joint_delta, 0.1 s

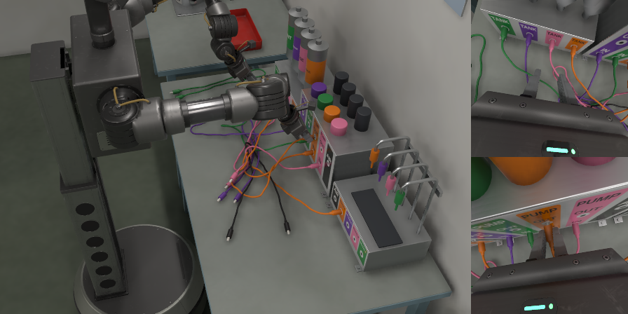R joints 95 6 -121 84 -53 -25 -13, 663 -74 130, 56 1 -83, 1 -100 0, 15. L joints 100 33 -121 121 -59 -40 -7, 553 232 160, 57 0 -82, 0 -100 0, 34. Torso joints 785. Base. Camera 108 -1380 1420, 16 69 -70, 97 -23 -1

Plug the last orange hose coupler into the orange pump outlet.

R491497493464524495475485 L496500501489506505488500 B500500500
